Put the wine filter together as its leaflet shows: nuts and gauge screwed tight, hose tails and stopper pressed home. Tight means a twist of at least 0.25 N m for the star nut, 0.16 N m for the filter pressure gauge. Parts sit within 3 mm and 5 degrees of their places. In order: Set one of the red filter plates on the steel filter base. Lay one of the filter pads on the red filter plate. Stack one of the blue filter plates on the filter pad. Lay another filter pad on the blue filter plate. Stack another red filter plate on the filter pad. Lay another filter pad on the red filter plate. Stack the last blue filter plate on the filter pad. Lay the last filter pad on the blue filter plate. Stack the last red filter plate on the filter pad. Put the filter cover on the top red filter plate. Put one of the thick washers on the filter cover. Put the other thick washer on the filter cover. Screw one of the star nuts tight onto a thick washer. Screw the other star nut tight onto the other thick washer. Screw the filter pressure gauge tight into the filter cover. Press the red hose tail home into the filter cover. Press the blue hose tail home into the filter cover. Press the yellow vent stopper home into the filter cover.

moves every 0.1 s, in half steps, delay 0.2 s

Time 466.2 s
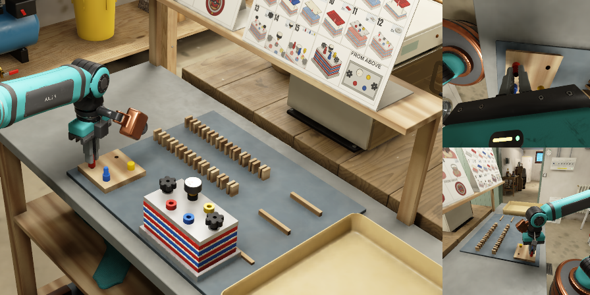C534 R430770633500600500549500587011

R555388436515506491500
R573402416511508492500
R580416402509510492500
R587430395505510493500
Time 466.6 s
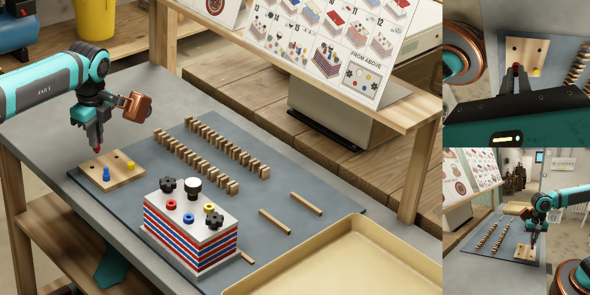C534 R437752625504599509552490585011

R590440390501512494500
R593452386497514495500
R595462381495514497500
R594470379494516499500
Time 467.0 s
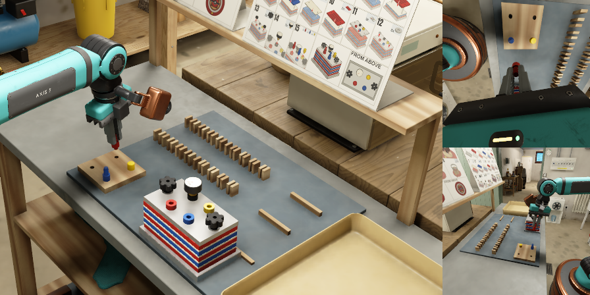C534 R454740606508599512557486581011

R594478379492516502500
R594490379491516504500
R592504380489514506500
R584520389490514510500
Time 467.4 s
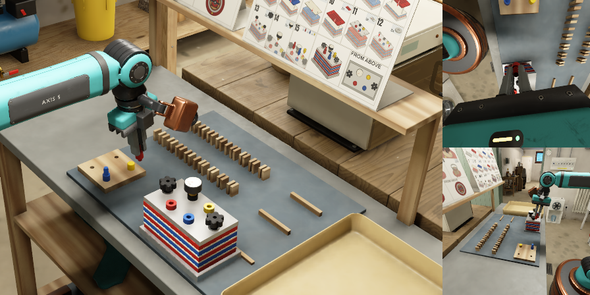C534 R468736589508599509564488576011

R571534404488512513500
R546540436490508510500
R525536462491504508500
R509526484
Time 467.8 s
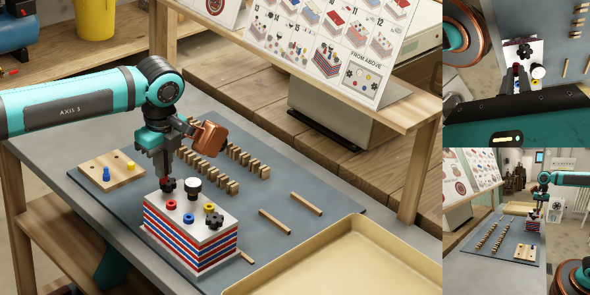C534 R482739571503600503570496572011

R501514494
hold
R498500498500500502500
hold
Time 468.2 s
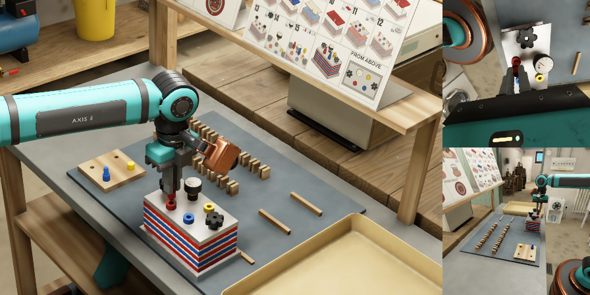C534 R484744568500600500570500571011

hold
hold
hold
hold
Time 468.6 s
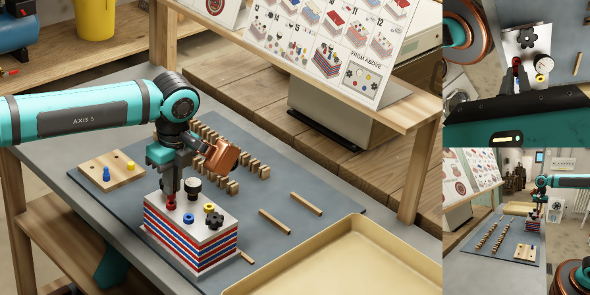C534 R484744568499600500570500571011

hold
R496498501
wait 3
R498504500500500498500
R498508500
R498514500
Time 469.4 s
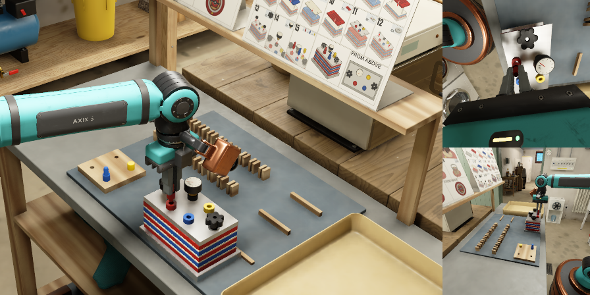C534 R484744568500600500570500571011

R498518498
R498520498
R498522498
R498528500
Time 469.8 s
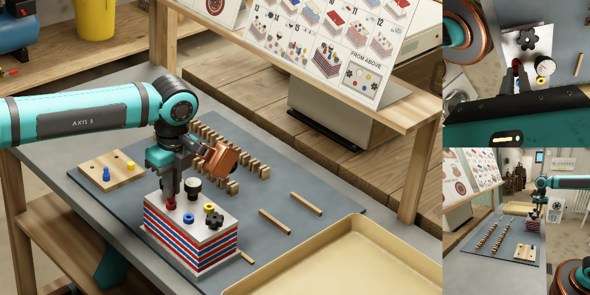C534 R484746568500600500571500571011

R498520500
R496520501
hold
hold
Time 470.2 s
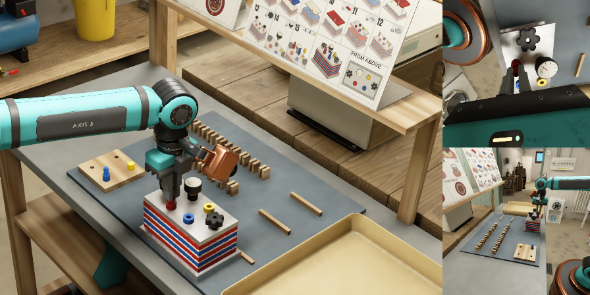C534 R484748568501600500571499571011

R496514501
R496510501
R496504499
R496498499
hold
R496498501500500500517
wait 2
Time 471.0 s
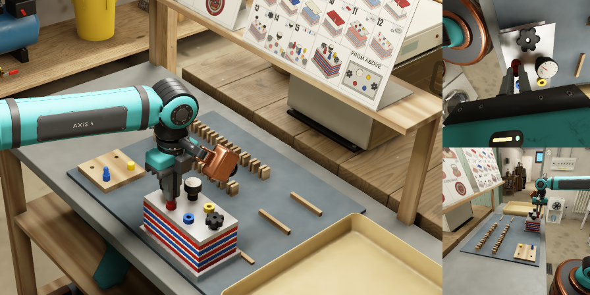C534 R484748568500600500571500571011

R498496498
R498494498
R498480498
R498462500
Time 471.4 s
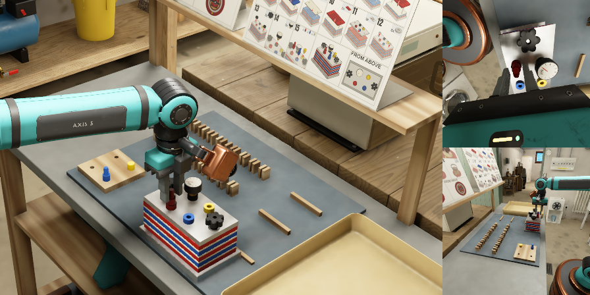C534 R484748568500600500571500571028

R495432505503496493500
R491410514506490489500
R476408531509476484500
R462422553509464482500
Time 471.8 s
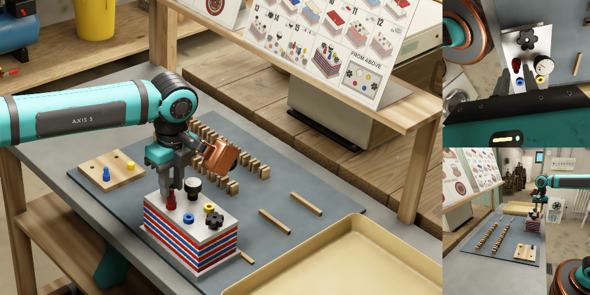C534 R483739569503600501569497572028

R442450579507446482500
R424476599505432485500
R414504609502424487500
R408524612500422492500
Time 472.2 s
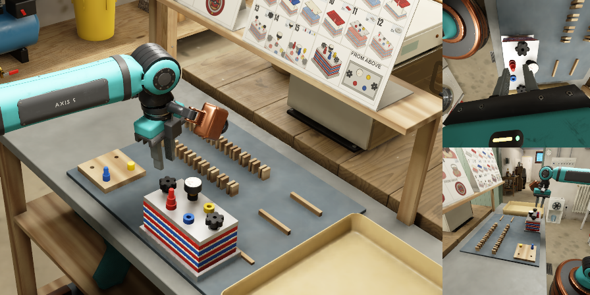C534 R477729579511599506551489585028

R410542610497422495500
R411556605495424497500
R414570601494428499500
R417580596492430502500
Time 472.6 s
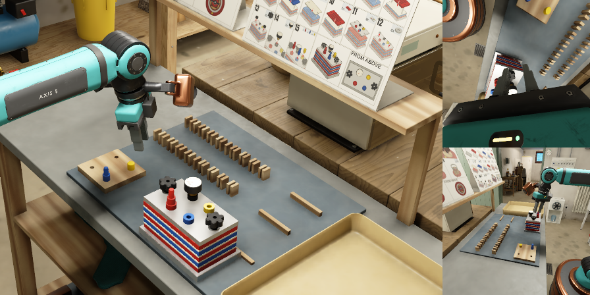C534 R460734599512599511502489599028

R422592589491436506500
R428602580489442508500
R441610563485454509500
R454608546485466509500
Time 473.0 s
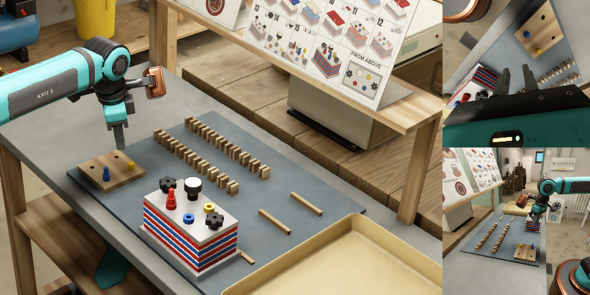C534 R448747613508599509468494595028

R471586526487478509500
R484558511491488508500
R494530501
R498514498
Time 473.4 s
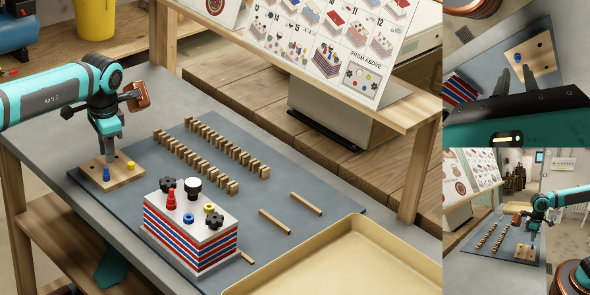C534 R441764621502600501450500587028

R498506498
hold
hold
R500498498
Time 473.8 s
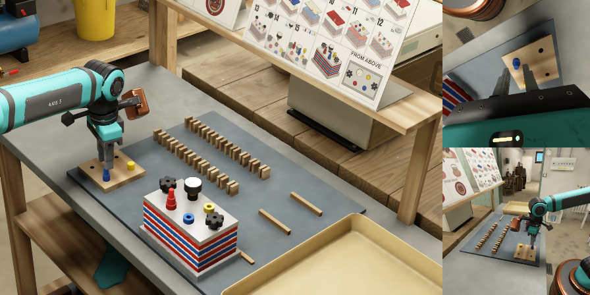C534 R440767621500600500449500586028

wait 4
R500498498
hold
hold
R500512498
R500524498
R502534498
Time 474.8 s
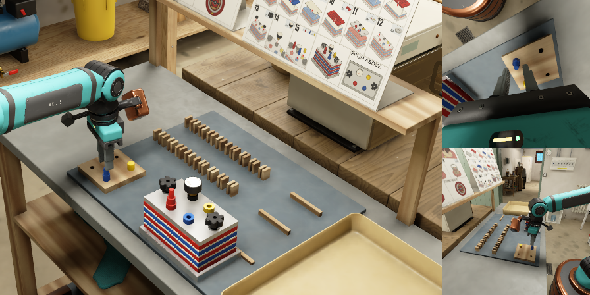C534 R440768621500600500449500586028

R500534498
R500524498
R500514498
hold
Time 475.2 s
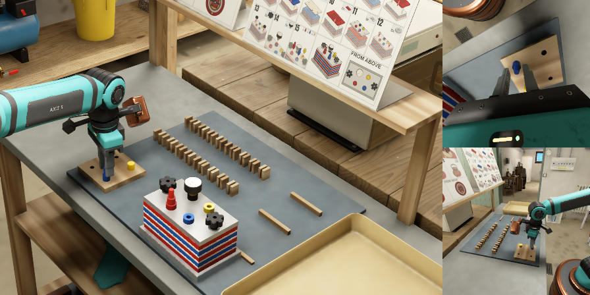C534 R441773621500600500449500586028

R500500498500500500473
hold
hold
hold
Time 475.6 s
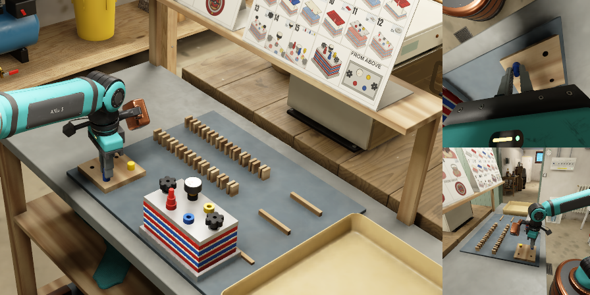C534 R441774621500600500449500586011

R500496498
R500482498
R501462496
R507428493507502496500
R515400485513502491500
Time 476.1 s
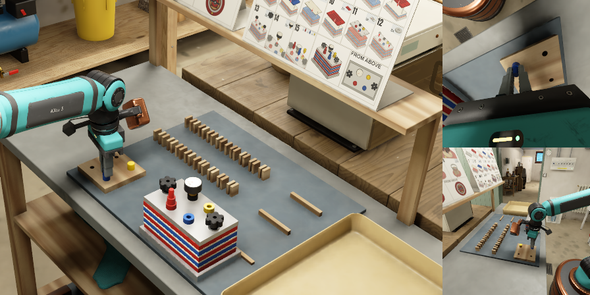C534 R441770621500600500449500586011

R530380467518504488500
R545378448518506486500
R560386433514508487500
R569398419510510488500
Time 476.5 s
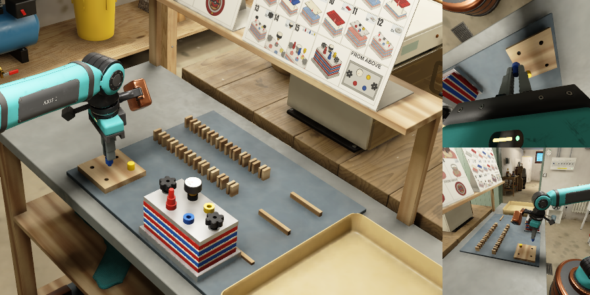C534 R446751615506599510451494587011

R578410409506510491500
R580422402502512491500
R585434395501512494500
R588444391499514494500
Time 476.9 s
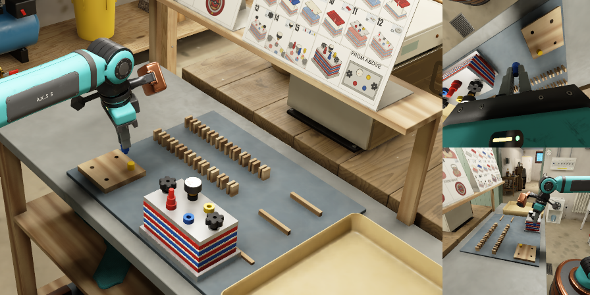C534 R458738603511598514456493589011

R590456386495514497500
R591466386493516497500
R593480384492514502500
R591494382491514504500
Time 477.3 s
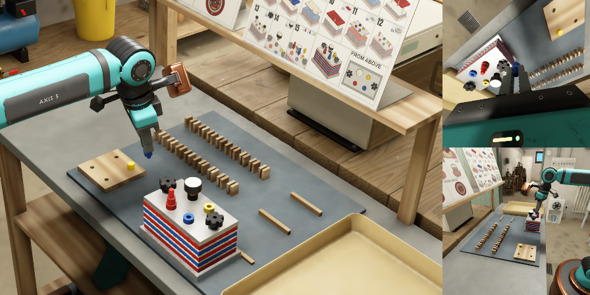C534 R473730584514598512463494593011

R587516385490514510500
R579536393488512513500
R562560414487510517500
R544572436487506519500
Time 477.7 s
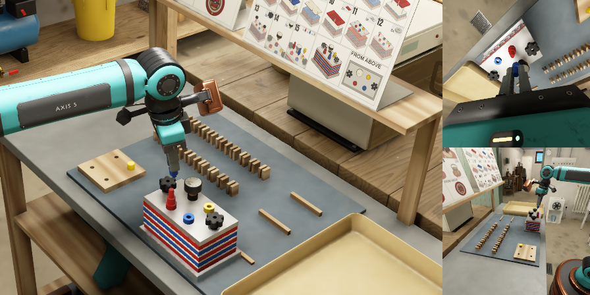C534 R490732564509599506472497596011

R523566461491504516500
R510548480494500511500
R500526492
R497512496498500502500
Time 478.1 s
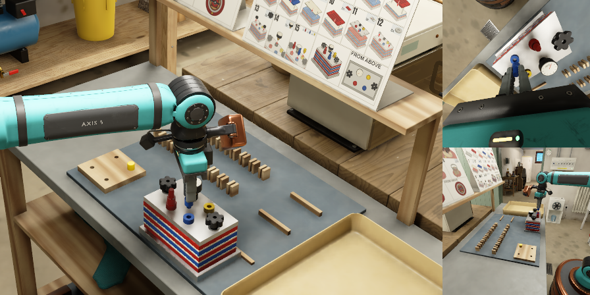C534 R494742557501600501474500597011

R498506498
R498502500
hold
hold
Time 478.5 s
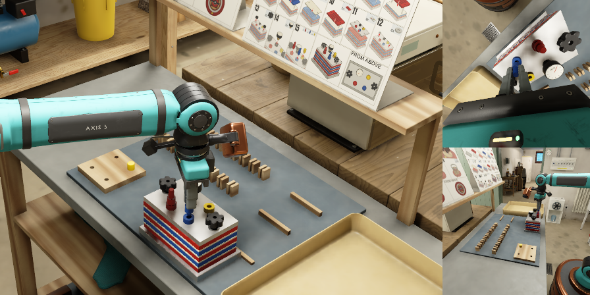C534 R494744557500600500474500597011

hold
hold
hold
R496498501
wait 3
R498502498
